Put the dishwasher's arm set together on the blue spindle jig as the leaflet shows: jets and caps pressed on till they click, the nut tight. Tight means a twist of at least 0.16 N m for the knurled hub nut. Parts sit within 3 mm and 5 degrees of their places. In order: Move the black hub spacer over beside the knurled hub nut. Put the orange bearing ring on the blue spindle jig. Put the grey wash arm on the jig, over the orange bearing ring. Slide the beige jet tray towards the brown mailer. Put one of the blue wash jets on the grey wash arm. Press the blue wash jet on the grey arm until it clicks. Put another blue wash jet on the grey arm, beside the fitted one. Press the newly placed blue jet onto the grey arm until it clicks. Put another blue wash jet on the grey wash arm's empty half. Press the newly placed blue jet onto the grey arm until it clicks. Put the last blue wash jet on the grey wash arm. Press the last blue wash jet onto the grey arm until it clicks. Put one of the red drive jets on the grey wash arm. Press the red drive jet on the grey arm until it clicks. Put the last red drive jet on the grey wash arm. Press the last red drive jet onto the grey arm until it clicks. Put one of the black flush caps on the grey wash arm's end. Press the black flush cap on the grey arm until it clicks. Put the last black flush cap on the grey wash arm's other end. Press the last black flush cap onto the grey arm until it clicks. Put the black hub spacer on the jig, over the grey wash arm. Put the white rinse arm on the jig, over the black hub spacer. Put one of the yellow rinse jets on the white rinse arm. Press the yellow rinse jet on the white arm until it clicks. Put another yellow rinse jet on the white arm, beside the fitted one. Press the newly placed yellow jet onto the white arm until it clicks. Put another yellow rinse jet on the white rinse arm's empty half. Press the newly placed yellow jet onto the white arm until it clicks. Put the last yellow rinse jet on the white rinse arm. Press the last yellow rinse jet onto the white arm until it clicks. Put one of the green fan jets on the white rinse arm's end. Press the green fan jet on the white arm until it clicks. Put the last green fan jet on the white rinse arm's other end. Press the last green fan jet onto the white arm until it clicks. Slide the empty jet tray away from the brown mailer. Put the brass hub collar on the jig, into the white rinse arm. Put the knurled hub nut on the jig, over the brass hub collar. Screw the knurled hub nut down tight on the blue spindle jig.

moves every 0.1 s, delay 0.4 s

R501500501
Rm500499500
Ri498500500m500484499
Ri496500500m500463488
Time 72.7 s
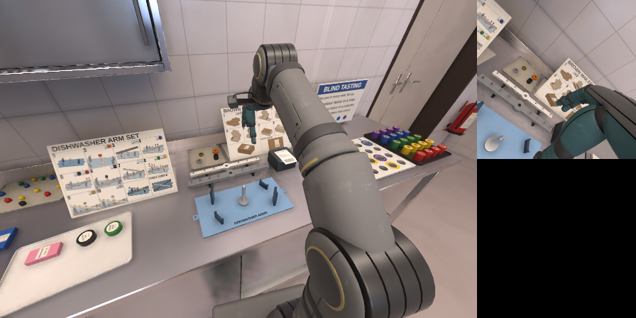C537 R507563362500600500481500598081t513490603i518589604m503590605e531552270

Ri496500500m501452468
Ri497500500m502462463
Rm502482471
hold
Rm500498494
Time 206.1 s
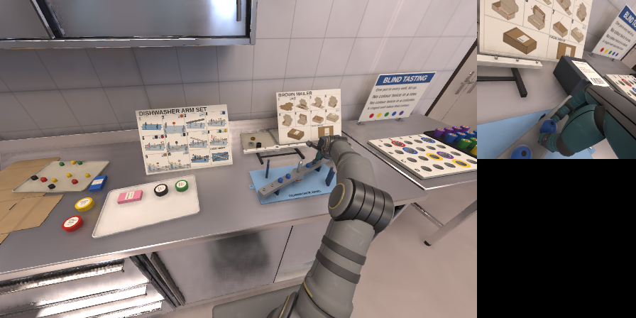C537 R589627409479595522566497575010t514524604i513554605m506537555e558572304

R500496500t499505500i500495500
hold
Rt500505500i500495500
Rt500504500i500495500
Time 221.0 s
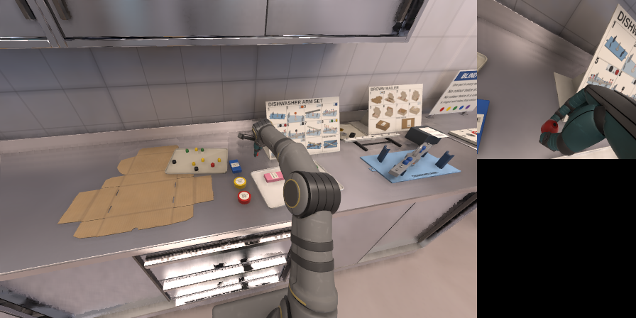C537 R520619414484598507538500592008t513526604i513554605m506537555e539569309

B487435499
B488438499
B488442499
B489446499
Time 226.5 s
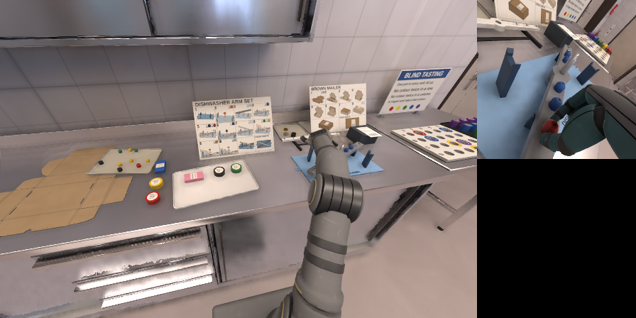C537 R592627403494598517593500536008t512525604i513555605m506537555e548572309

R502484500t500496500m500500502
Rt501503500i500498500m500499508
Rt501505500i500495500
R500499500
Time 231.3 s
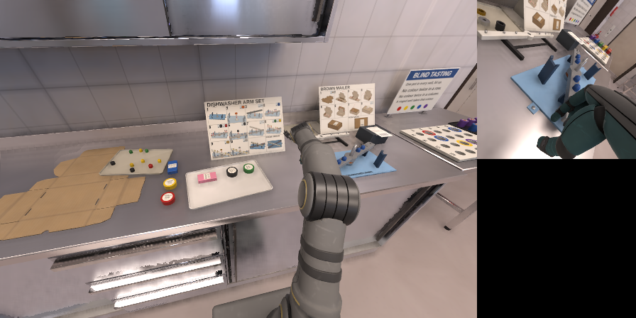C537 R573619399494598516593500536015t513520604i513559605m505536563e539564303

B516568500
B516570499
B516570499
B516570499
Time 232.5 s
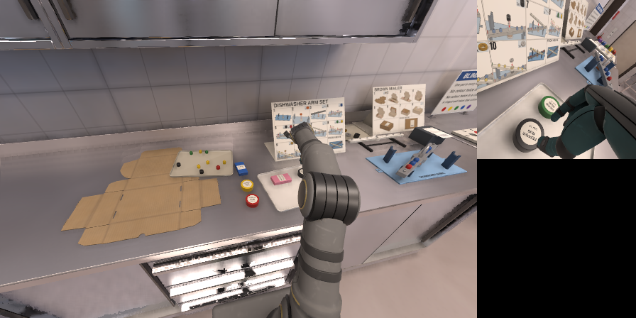C537 R573619399494598516593500536015t513520604i513559605m505536563e540564303

B507533500
B506526500
B505518500
B503511500
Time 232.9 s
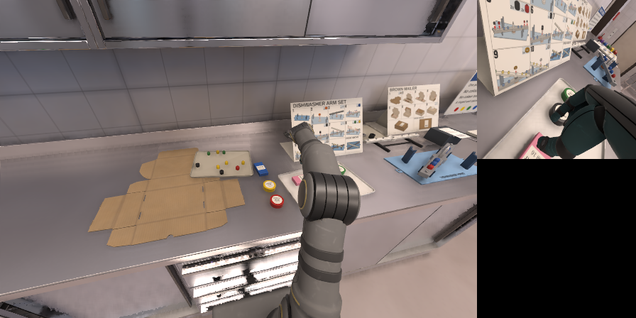C537 R574619399494598516593500536015t513520604i513559605m505536563e538564303

R502500500500500500500
hold
R501500500
hold
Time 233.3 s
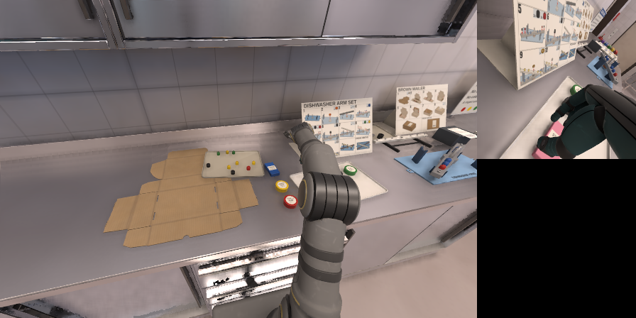C537 R574619399494598516593500536015t513520604i513559605m505536563e540564303

hold
hold
R489502503499497500500
R476504505499494499500
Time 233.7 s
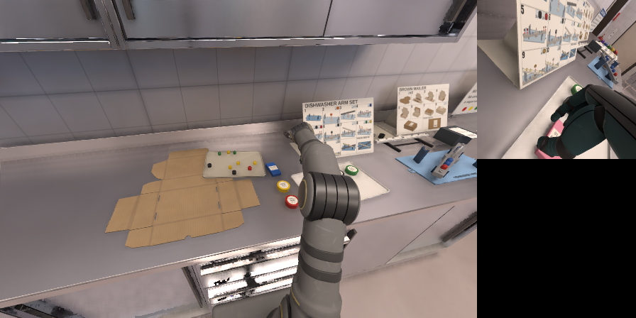C537 R573619399494598516593500536015t513520604i513559605m505536563e539564303

R461507509498488498500
R452509511497484497500
R448510512496481497500
R448510512496480497500
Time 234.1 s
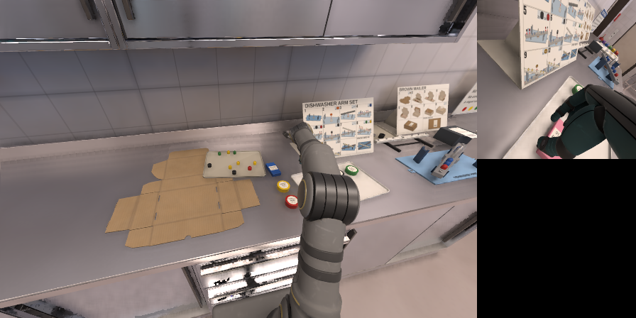C537 R572620400494599516593500538015t513520604i513559605m505536563e539564303

R450509511496480497500
R451508511496479497500
R451508511496479497500
R451509512496479497500
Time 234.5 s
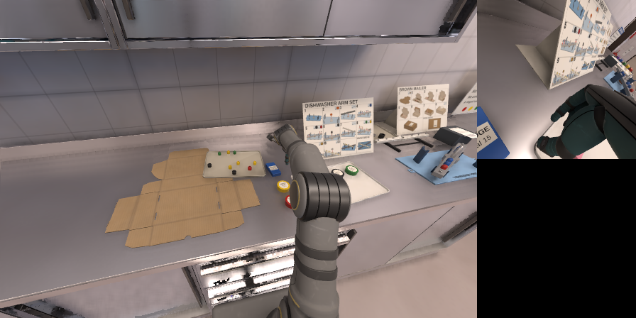C537 R556623403495599511584498554015t513520604i513559605m505536563e536565303

R448510512497480497500
R447510512497480497500
R451509511497483498500
R460507509498488498500
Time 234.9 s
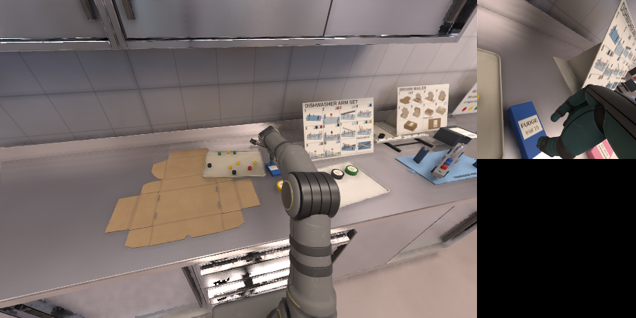C537 R539626407497600505569499573015t513520604i513559605m505536563e533566306

R475505506499493499500
R487502503
hold
hold
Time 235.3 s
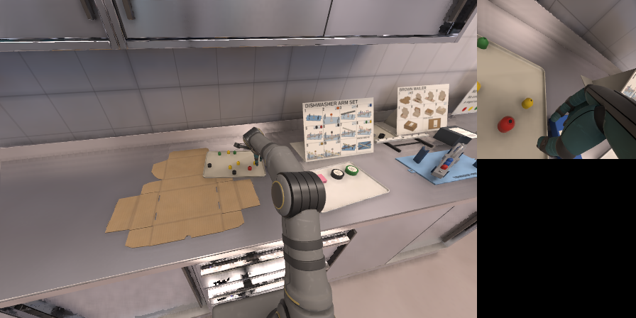C537 R522629410499600501551500586015t513520604i513559605m505536563e529570310

hold
hold
R497505502
R493511503
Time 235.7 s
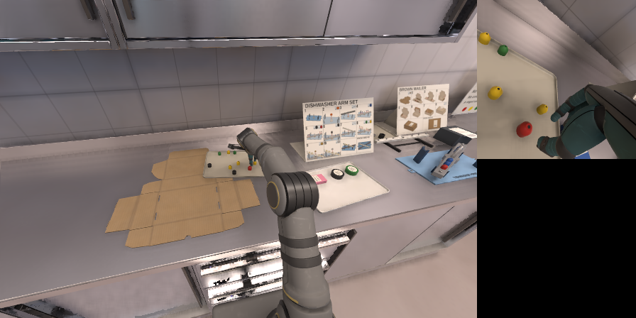C537 R517630412500600500547500588015t513520604i513559605m505536563e527572312

R490518504
R491521504
R494521503
R497518502t499502500i499498500
R499512501499499500500t500504500i500496500
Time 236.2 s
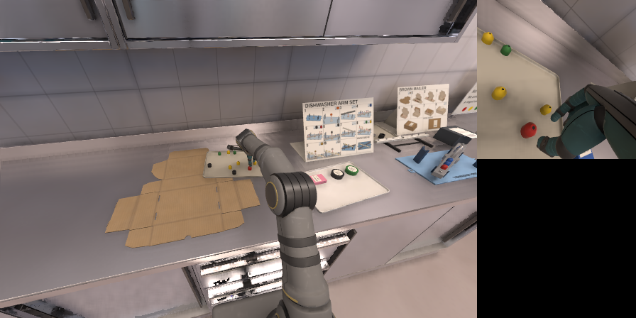C537 R515633412500600500547500588015t513520604i513559605m505536563e526573313

hold
Rt500504500i500495500
Rt500503500i500496500
Rt500501500i500499500
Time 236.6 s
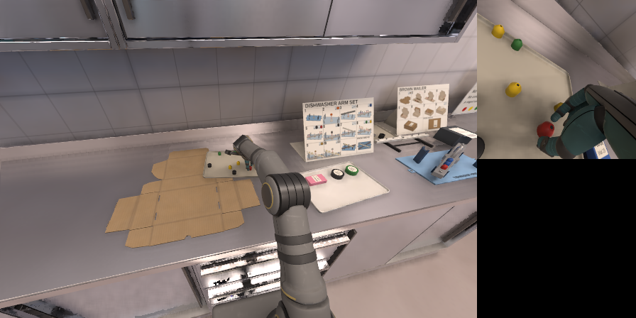C537 R514639413500600500547500588013t513521604i513558605m505536563e525575315

Rt500503499i500496499m500500499
Rt500508498i501492497m500500497
Rt501511497i502489496
R500498500m500500497
R500494500t501511497i501490497m500500497
R505486499
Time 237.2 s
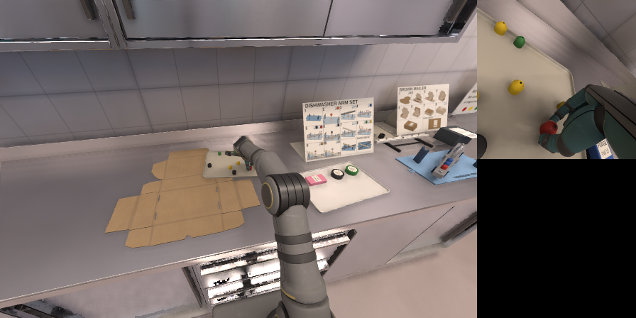C537 R514640413500600499547500588008t513524604i513554605m505536562e525576315

R513476499m500500497
R525468498
R537464497e521487489
R547464496m500500498
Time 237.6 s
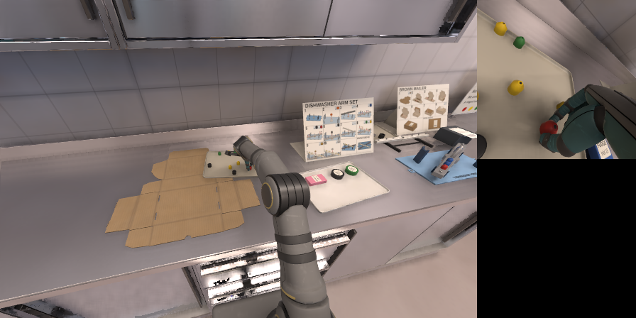C537 R514639413500600499547501588007t513525604i513552604m505536558e525575315

R552464495
R553464495
R552465495m500501498
R552465496
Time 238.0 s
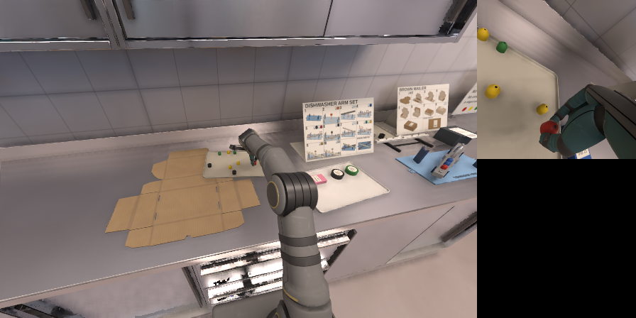C537 R522629412500600499547500588007t513525604i513552605m505536556e531571312

R552465496
R549467496
R541472496
R529481497
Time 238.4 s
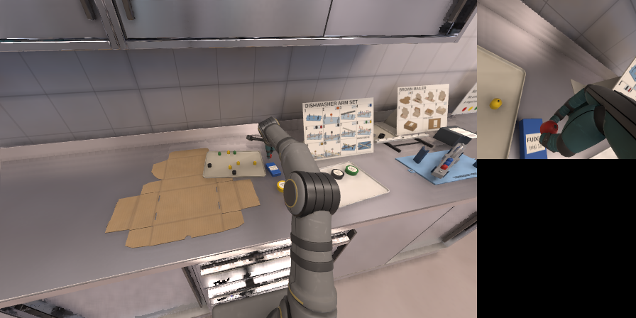C537 R538618411500600499547501589007t513525604i513552605m505537554e536569309

R516489498
hold
hold
hold
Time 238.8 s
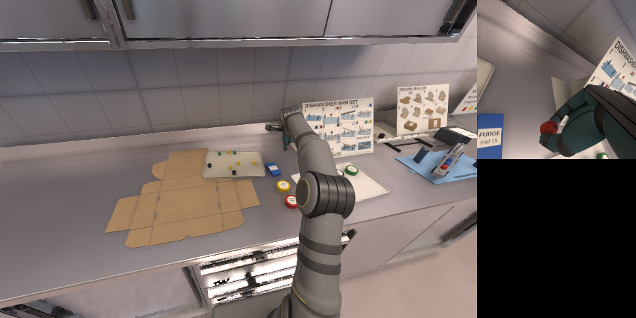C537 R554607410500600499546501589007t513525604i513552605m505538553e541568307

hold
B500499500
B500495500
B500489500
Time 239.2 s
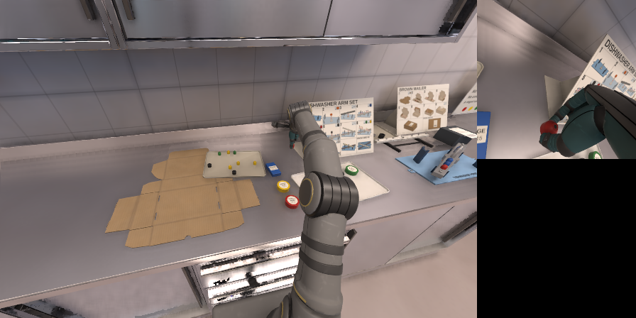C537 R558604409500600499546501589007t513525604i513552605m505538553e543569307

B500483500
B500477500
B500472501
B500467501
B500461500
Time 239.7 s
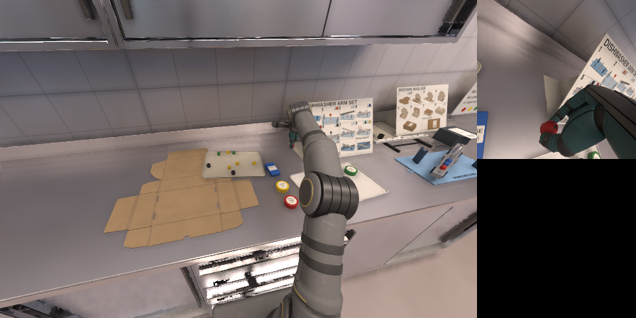C537 R558604409500600499547500589007t513525604i513552605m505538553e543569307

B500456500
B500451501
B500447501
B500443500
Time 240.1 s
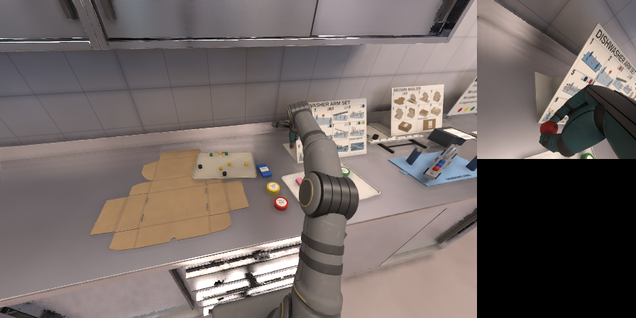C537 R558604409500600499547500589007t513525604i513552605m505538553e543569307

B501440500
B501437501
B500434501
B500431501
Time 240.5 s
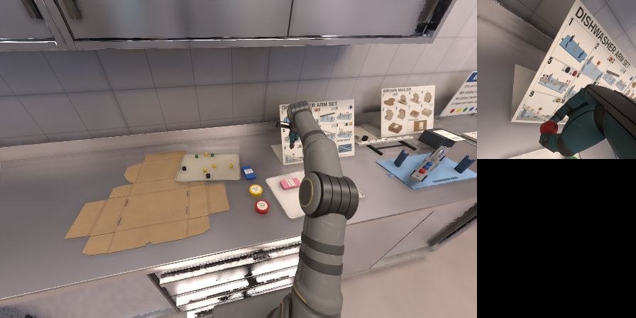C537 R558604409500600499547501589007t513525604i513552605m505538553e543569307

B500429501
B500427501
B500426501
B500426501
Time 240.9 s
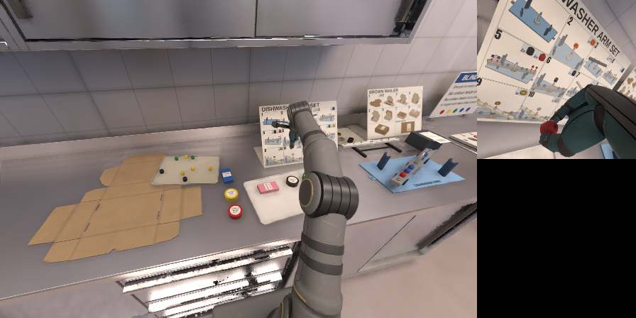C537 R558604409500600499547501589007t513525604i513552605m505538553e547569308

B500426501
B500426500
B500427500
B501428501
